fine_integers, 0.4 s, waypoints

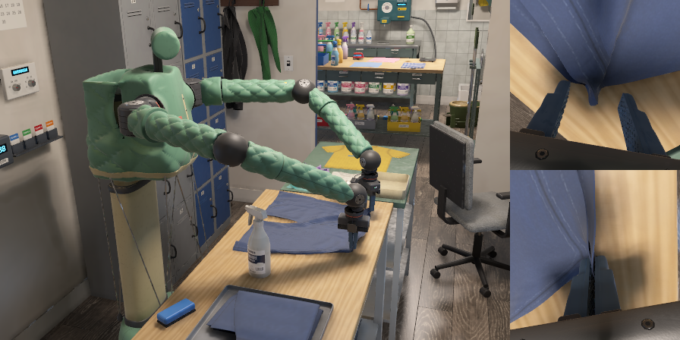R 957 -214 881, 0 3 -100, 100 -1 0, 3. L 962 132 894, 0 0 -100, -60 80 0, 51. Base. Camera 1237 -2026 1861, -32 88 -35, 94 33 -3
95681,-21381,88067,-22121,-21957,-362,302,96174,13163,89449,9916,-29767,3,5126,0,0,0

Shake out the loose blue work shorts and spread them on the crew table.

95612,-21378,88172,-22135,-21967,-385,0,96092,13208,94090,9928,-29754,1,5126,-1,8,0
